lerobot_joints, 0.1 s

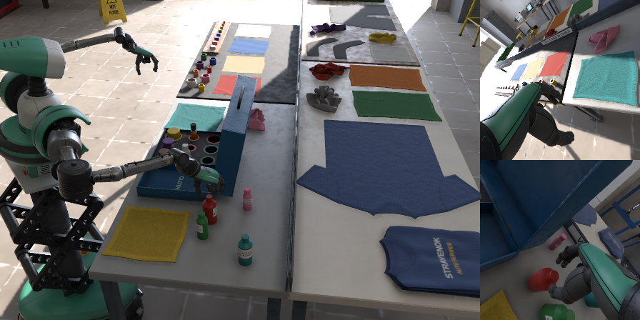R joints 81 110 -82 110 80 -46 21, 409 -546 937, 0 0 -100, 97 -26 0, 44, tips 15 19 124, 24 77 125, 6 78 125, -10 40 66, -21 39 59. L joints 107 58 -89 83 -99 64 -159, 633 312 1040, 0 0 -100, -99 11 0, 66, tips 15 -6 125, 23 -88 126, 6 -87 126, -10 -40 66, -22 -39 59. Torso joints 237. Base. Camera -284 -1634 2002, 50 64 -58, 79 -61 0
{"right_j1.pos": 81.4, "right_j2.pos": 110.1, "right_j3.pos": -81.7, "right_j4.pos": 110.2, "right_j5.pos": 80.2, "right_j6.pos": -46.3, "right_j7.pos": 20.9, "right_grip.pos": 46, "right_thumb_x.pos": 15.1, "right_thumb_y.pos": 18.5, "right_thumb_z.pos": 123.9, "right_index_x.pos": 23.9, "right_index_y.pos": 77.3, "right_index_z.pos": 125.1, "right_middle_x.pos": 6.4, "right_middle_y.pos": 77.5, "right_middle_z.pos": 125.4, "right_ring_x.pos": -9.6, "right_ring_y.pos": 40.0, "right_ring_z.pos": 65.5, "right_little_x.pos": -21.3, "right_little_y.pos": 38.9, "right_little_z.pos": 59.3, "left_j1.pos": 106.5, "left_j2.pos": 57.8, "left_j3.pos": -89.1, "left_j4.pos": 83.2, "left_j5.pos": -98.9, "left_j6.pos": 64.1, "left_j7.pos": -158.7, "left_grip.pos": 69, "left_thumb_x.pos": 15.2, "left_thumb_y.pos": -5.8, "left_thumb_z.pos": 124.6, "left_index_x.pos": 23.4, "left_index_y.pos": -87.6, "left_index_z.pos": 125.8, "left_middle_x.pos": 6.2, "left_middle_y.pos": -87.0, "left_middle_z.pos": 125.7, "left_ring_x.pos": -9.7, "left_ring_y.pos": -40.3, "left_ring_z.pos": 65.8, "left_little_x.pos": -21.6, "left_little_y.pos": -39.2, "left_little_z.pos": 59.4, "t1.pos": 236.8, "forward.pos": 0.0, "left.pos": 0.0, "turn_left.pos": 0.0}

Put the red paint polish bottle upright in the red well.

{"right_j1.pos": 80.5, "right_j2.pos": 109.8, "right_j3.pos": -83.0, "right_j4.pos": 110.0, "right_j5.pos": 79.0, "right_j6.pos": -44.2, "right_j7.pos": 21.8, "right_grip.pos": 50, "right_thumb_x.pos": 15.1, "right_thumb_y.pos": 15.2, "right_thumb_z.pos": 124.1, "right_index_x.pos": 24.4, "right_index_y.pos": 78.4, "right_index_z.pos": 125.1, "right_middle_x.pos": 6.5, "right_middle_y.pos": 78.6, "right_middle_z.pos": 125.7, "right_ring_x.pos": -9.6, "right_ring_y.pos": 40.2, "right_ring_z.pos": 65.7, "right_little_x.pos": -21.0, "right_little_y.pos": 38.9, "right_little_z.pos": 60.0, "left_j1.pos": 106.5, "left_j2.pos": 57.8, "left_j3.pos": -89.1, "left_j4.pos": 83.2, "left_j5.pos": -98.9, "left_j6.pos": 64.1, "left_j7.pos": -158.7, "left_grip.pos": 69, "left_thumb_x.pos": 14.7, "left_thumb_y.pos": -5.8, "left_thumb_z.pos": 124.6, "left_index_x.pos": 23.4, "left_index_y.pos": -87.8, "left_index_z.pos": 125.8, "left_middle_x.pos": 6.1, "left_middle_y.pos": -87.2, "left_middle_z.pos": 125.8, "left_ring_x.pos": -9.7, "left_ring_y.pos": -40.2, "left_ring_z.pos": 65.9, "left_little_x.pos": -21.4, "left_little_y.pos": -39.4, "left_little_z.pos": 59.1, "t1.pos": 236.8, "forward.pos": -0.1, "left.pos": -0.1, "turn_left.pos": 0.0}
